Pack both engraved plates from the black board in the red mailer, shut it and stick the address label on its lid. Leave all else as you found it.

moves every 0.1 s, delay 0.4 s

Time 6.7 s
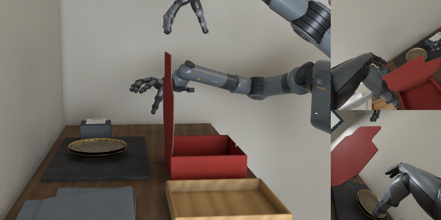C509 R483566687452567444456426449096t517487622i529606623m506607625r482607621e599562751 L517499616500600501599500517096t517513622i529394623m506393625r482393621e597496566

Re498530486
R500500500e497531482
Re496530479
R500501500500500501500e494529476
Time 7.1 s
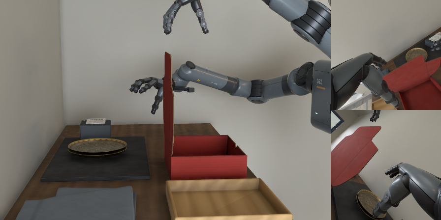C509 R483566687452567444456426449096t517487622i529606623m506607625r482607621e599566749 L517499616500600501599500517096t517513622i529394623m506393625r482393621e597496566

Re493528472
R500500500e492525469
R500500500500501500500e494516478
Re497506491
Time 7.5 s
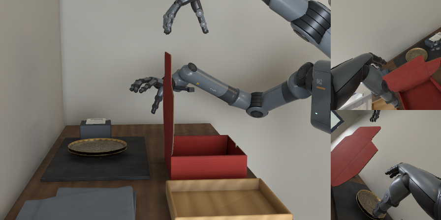C509 R483566687452567444457426449096t517487622i529606623m506607625r482607621e597582739 L517499616500600501599500517096t517513622i529394623m506393625r482393621e597496566

hold
R500501500
hold
R499502500t500502501i500498501m500497500r500497500
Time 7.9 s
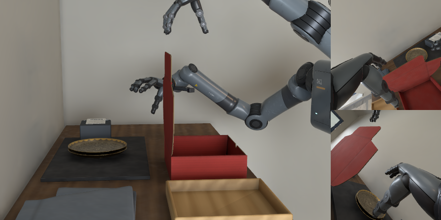C509 R483566687451567444456426449096t517487622i529606623m506607625r482607621e595589730 L516499616500600501599500517096t517513622i529394623m506393625r482393621e597496566

R496506502t500508502i499492501m500492500r501492500
R490512505t500511501i499489501m500488500r501488500
R482522508t500510501i499488500m500488500r501488500
R475530510t500512500i499489500m500488500r501488500
R471535507t500512500i499488500m500488500r501488500
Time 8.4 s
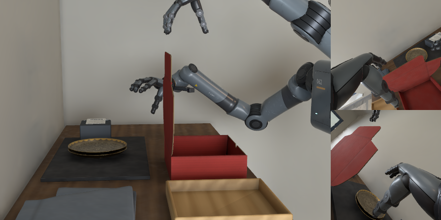C509 R483566687451567444456426449096t517488622i529606624m506606625r482606621e595590730 L517499616500600501599500517096t517513622i529394623m506393625r482393621e597496566

R471536500t500511500i499488500m500488500r501488500
R474535490500500500500t500511500i499488500m500488500r501488500
R478532484t500510500i499488500m500488500r501488500
R484524485t500510500i499489500m500488500r501489500
